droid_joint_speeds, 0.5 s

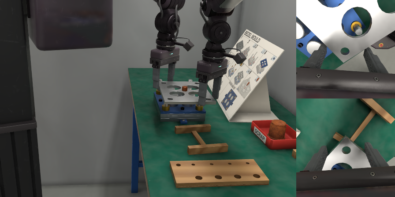R joints 94 19 -111 93 -71 3 48, 463 -56 127, -1 -2 -100, -90 -44 2, 75. L joints 90 38 -107 112 -75 -6 100, 404 136 125, -1 1 -100, -90 -44 1, 75. Torso joints 776. Base. Camera -129 -839 488, 41 84 -36, 90 -43 4

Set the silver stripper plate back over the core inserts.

[0.00, 0.02, 0.00, 0.03, 0.00, -0.01, 0.01, 0.37, 0.00, -0.01, 0.00, 0.02, -0.01, -0.01, 0.03, 0.37, 0.000, 0.091, 0.192, 0.029]
